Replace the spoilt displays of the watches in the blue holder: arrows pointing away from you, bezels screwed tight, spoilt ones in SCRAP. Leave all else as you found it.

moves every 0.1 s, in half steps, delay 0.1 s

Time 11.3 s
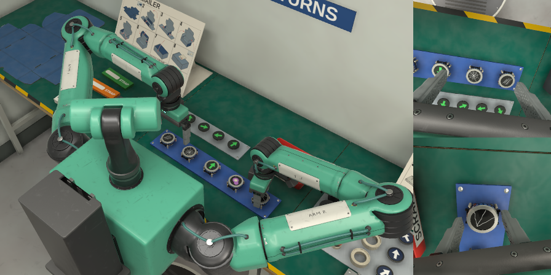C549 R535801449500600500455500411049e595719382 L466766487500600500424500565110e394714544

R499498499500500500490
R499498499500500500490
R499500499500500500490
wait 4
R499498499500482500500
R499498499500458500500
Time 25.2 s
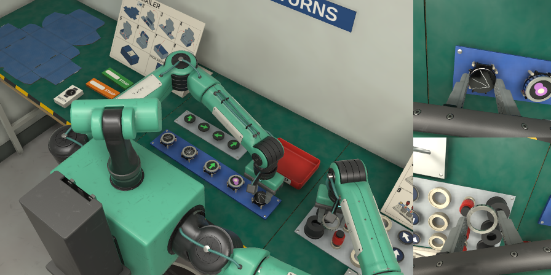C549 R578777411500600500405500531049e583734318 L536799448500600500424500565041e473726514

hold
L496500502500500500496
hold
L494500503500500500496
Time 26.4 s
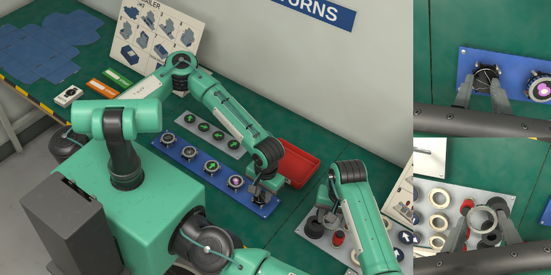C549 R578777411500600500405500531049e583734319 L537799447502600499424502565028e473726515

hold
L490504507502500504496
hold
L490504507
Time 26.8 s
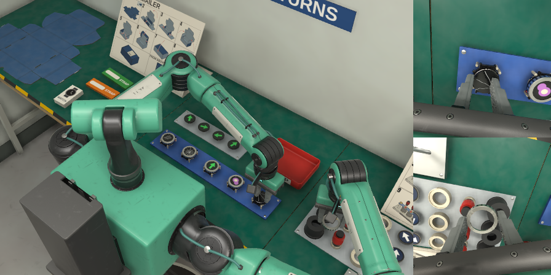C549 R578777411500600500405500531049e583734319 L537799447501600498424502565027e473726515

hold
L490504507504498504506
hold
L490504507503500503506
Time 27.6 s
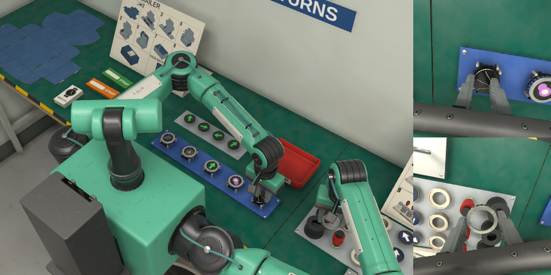C549 R578777411500600500405500531049e583734319 L537799447502600498424502565025e473726515

hold
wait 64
L497498500500500500500
hold
L496500502500500500506
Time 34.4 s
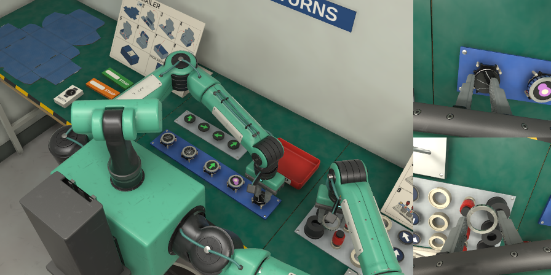C549 R578777411500600500405500531049e583734319 L537798447502600498424503565022e473726515

hold
L494502503501500501506
L493502504501500501506
L493502504501500501506
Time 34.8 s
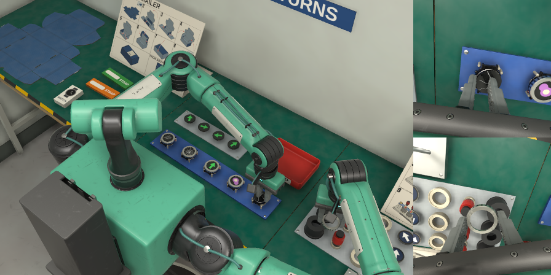C549 R578777411500600500405500531049e583734318 L537798446503600497424504565018e473726515

L493502504503500503506
L497498500500500500506
L496498502500500500506
L494500503500500500506
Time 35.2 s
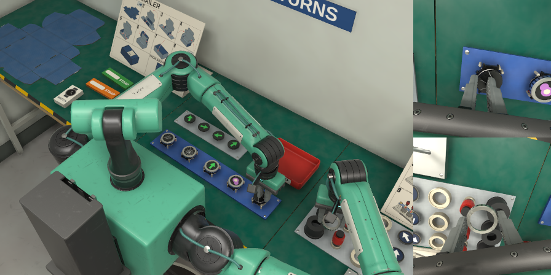C549 R578777411500600500405500531049e583734319 L538798446504600497424505565013e473726515

L494500503500500500506
L494502503501500501506
L494502503501500501540
L493504504501500501540
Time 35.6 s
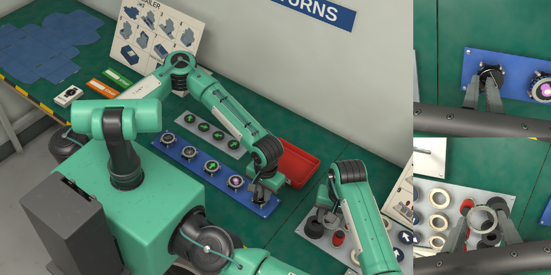C549 R578777411500600500405500531049e583734318 L538797446504600497424505565010e473726515

L494502503501500501535
hold
hold
hold
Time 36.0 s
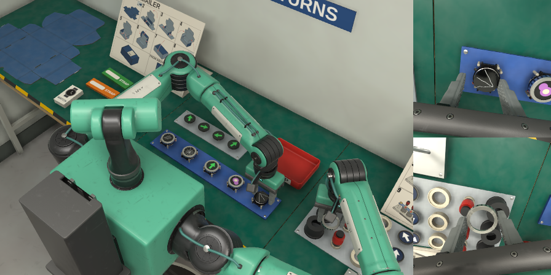C549 R578777411500600500405500531049e583734318 L537798447503600497424504565053e473726515

hold
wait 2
L489502509504498507500
L479504516510496512500
L481502515509498511500
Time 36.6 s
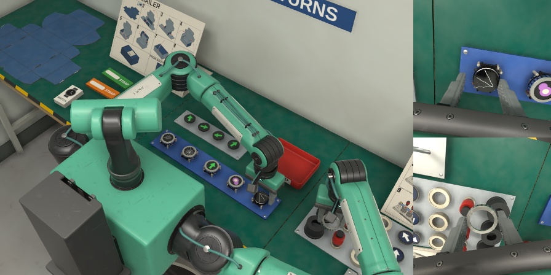C549 R578777411500600500405500531049e583734318 L536799448500600499424500565053e473726514

L487498507
hold
hold
hold
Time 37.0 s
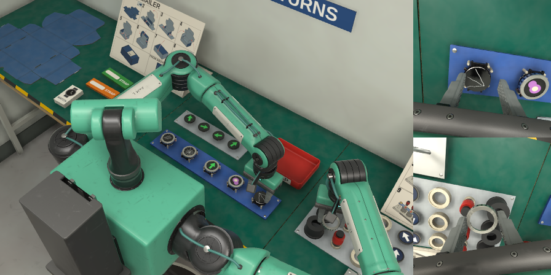C549 R578777411500600500405500531049e583734318 L534799449496600502424496564053e473725514

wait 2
L503498497498500496500
L507498493497502492500
L507500493
L504502496497500497500
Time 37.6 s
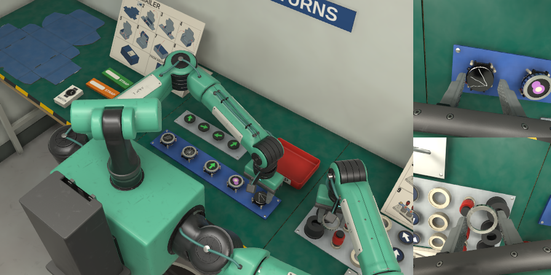C549 R578777411500600500405500531049e583734318 L535799448500600501424499565053e473726514

hold
L497502500
hold
hold
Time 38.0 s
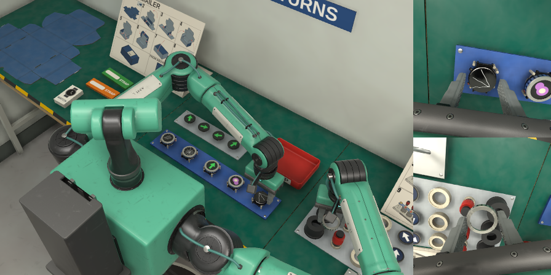C549 R578777411500600500405500531049e583734318 L536800448500600500424500565053e473727515

hold
L497500500
hold
L497500500
L497500500500500500496
hold
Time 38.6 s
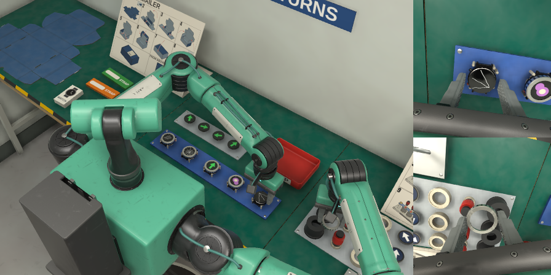C549 R578777411500600500405500531049e583734318 L536800448500600500424500565053e473727515

hold
L499498499500500500496
hold
L497498500501500499496
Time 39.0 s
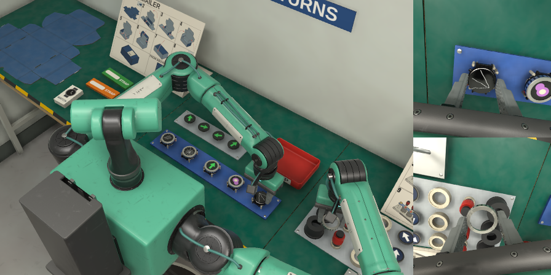C549 R578777411500600500405500531049e583734318 L536800448500600500424500565045e473727515

L497498500
L497498500500500500496
hold
hold
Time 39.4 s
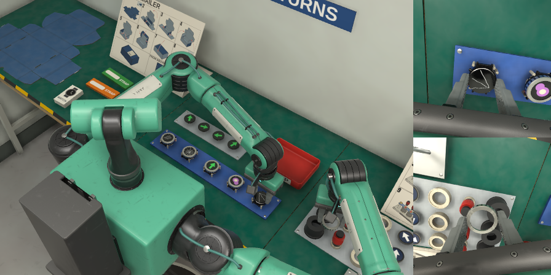C549 R578777411500600500405500531049e583734318 L536800448500600500424500565042e473727515

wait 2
L497492500
L499484501
L505476513
L512472528
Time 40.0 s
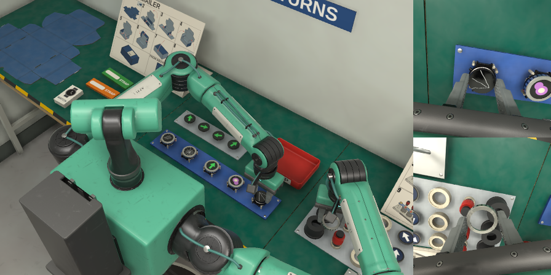C549 R578777411500600500405500531049e583734318 L536798449500600500424500565042e473726515

L525476557e485488513
L537482583
L543490594
L543496597
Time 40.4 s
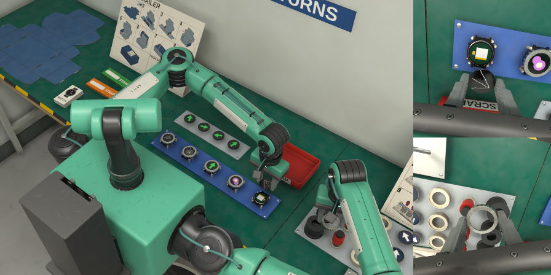C549 R578777411500600500405500531049e583734318 L543794462500600500424500565042e469725518

L545498595
L542498592e496506504
L531498569e500504500
L518496542
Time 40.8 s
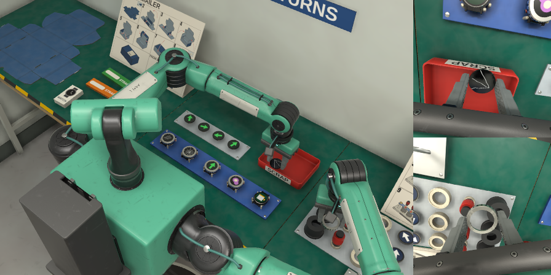C549 R578777411500600500405500531049e583734318 L552794482500600500424500565042e468727520

L508498518
L500498506
hold
hold
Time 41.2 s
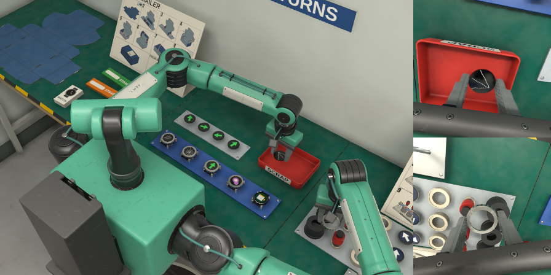C549 R578777411500600500405500531049e583734318 L554794485500600500424500565042e468727520

L496508499
L496520499
L496530499
L497532500
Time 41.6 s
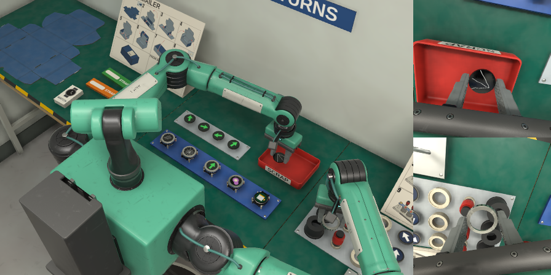C549 R578777411500600500405500531049e583734318 L554798485500600500424500565042e468730520

L497530500
L496526499
L496518499
L497512500
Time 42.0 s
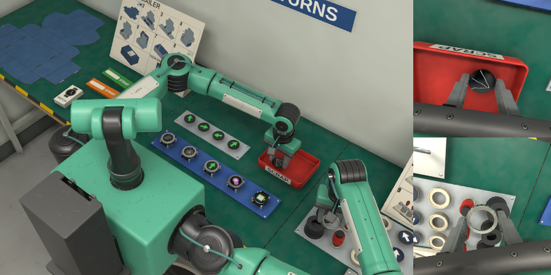C549 R578777411500600500405500531049e583734318 L553804485500600500424500565042e468733520

L497508500
L497506500500500500511
hold
L497500500
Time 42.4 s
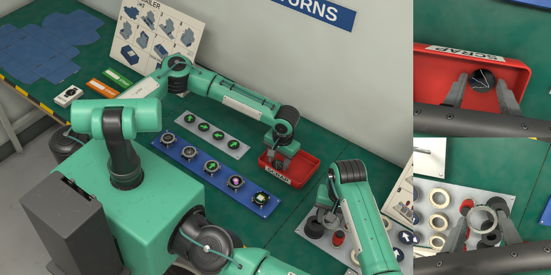C549 R578777411500600500405500531049e583734318 L553805485500600500424500565053e468734520

hold
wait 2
L497486500
L497472500e499482499
L497460500e500474497
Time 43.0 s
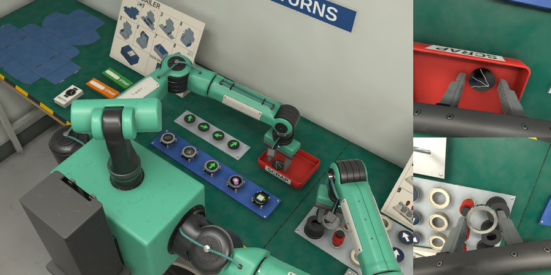C549 R578777411500600500405500531049e583734318 L553803485500600500424500565053e468733521

L494458500
L486466506500502500500
L471476516
L441484533500504500500
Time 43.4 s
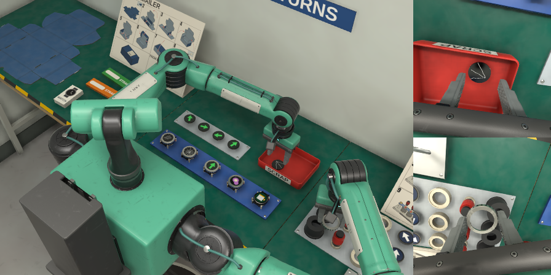C549 R578777411500600500405500531049e583734318 L551796487500600500424500565053e465728523

L416490547500504500500
L402494553500504500500e415490557
L401496555500504500500e411490553
L402498553499504501500e406494549
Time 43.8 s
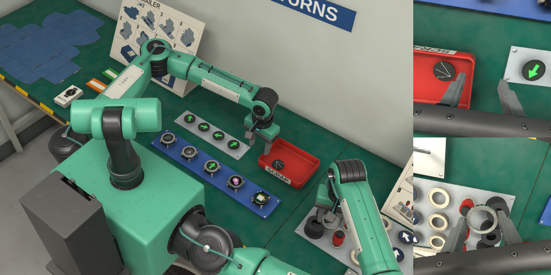C549 R578777411500600500405500531049e583734318 L532795498501600501426500568053e448726535

L408500550499504501500e410500542
L430500539e431500529
L454500525500502500500e458498515
L479498510e483502506
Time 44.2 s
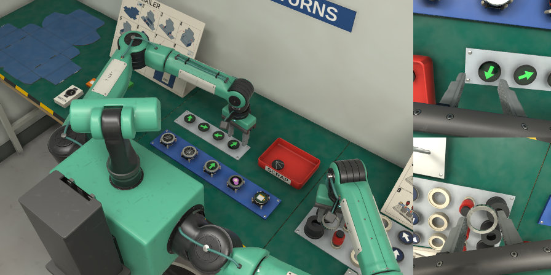C549 R578777411500600500405500531049e583734318 L518795506501600500428500569053e433725541

L492498503e496502502
hold
hold
L496512499
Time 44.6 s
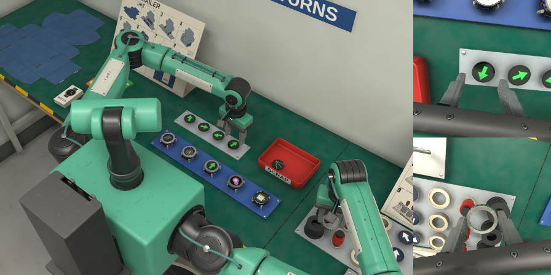C549 R578777411500600500405500531049e583734318 L517795507501600500428500569053e432725542

L494526500
L494530500
L494524500
L496518499
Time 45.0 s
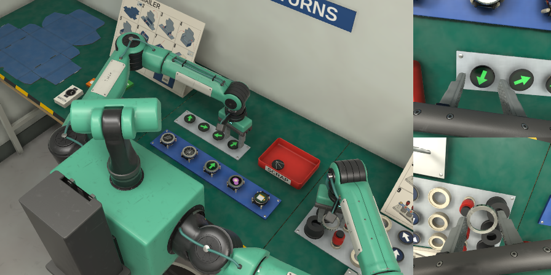C549 R578777411500600500405500531049e583734318 L517801507500600500428500569053e432728542

L497514500
L497508500
L497504500
hold
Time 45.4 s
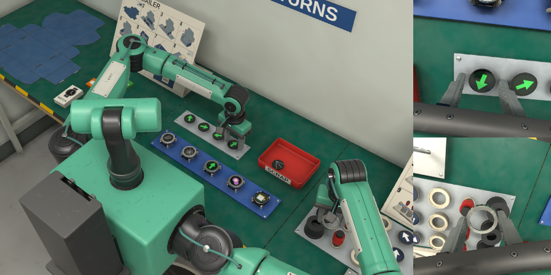C549 R578777411500600500405500531049e583734318 L517803507500600500428500569053e432730542

hold
L499498499500502500496
hold
L497498500500500500496
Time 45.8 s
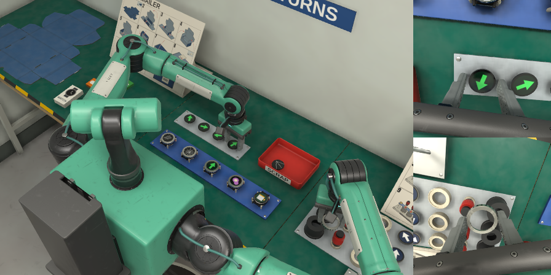C549 R578777411500600500405500531049e583734318 L517803507500600500429500570049e432730542

L497498500
L497498500500500500496
hold
L499498499500500500496
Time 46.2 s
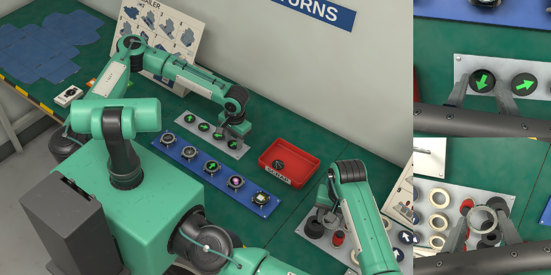C549 R578777411500600500405500531049e583734318 L517803507500600500428500570042e432730542

hold
hold
L497498500
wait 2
L497492500
L497484497
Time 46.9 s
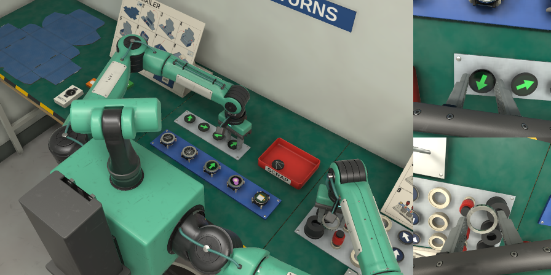C549 R578777411500600500405500531049e583734318 L517803507500600500428500570042e432730542

L504474484500496500500
L510468466500492500500
L525456433500488500500e549472478
L537448406500486500500e568464466
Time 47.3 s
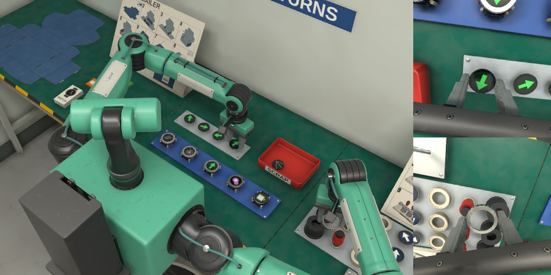C549 R578777411500600500405500531049e583734318 L519796499500600500425500566042e437726540

L543456391501484499500e582472457
L541474390500484500500e582484454
L541488390499484499500e581488450
L541494390499484499500e581494444
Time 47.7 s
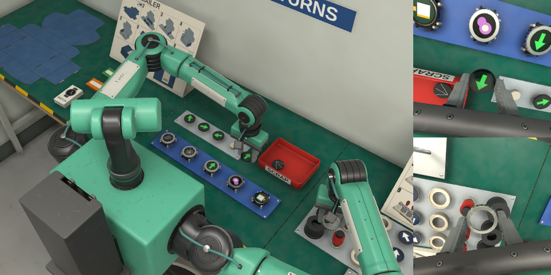C549 R578777411500600500405500531049e583734318 L529790476500600501418500557042e454721530

L541498390499484499500
L540498394501484499500
L529498420501486499500
L517498450499490499500
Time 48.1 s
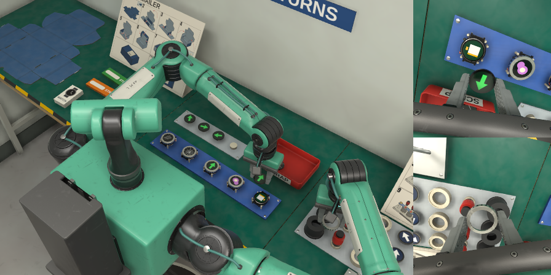C549 R578777411500600500405500531049e583734318 L537790455500600501412499547042e469720517

L507498479
hold
hold
hold
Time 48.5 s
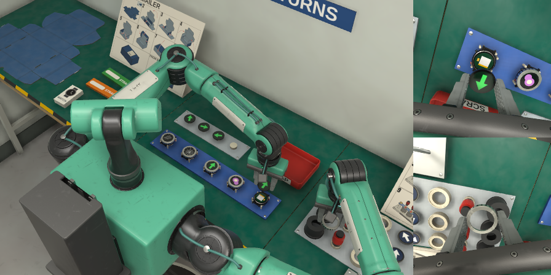C549 R578777411500600500405500531049e583734318 L538790452500600500411500545042e471721516

L496506496
L493516490
L490524485
L488528483
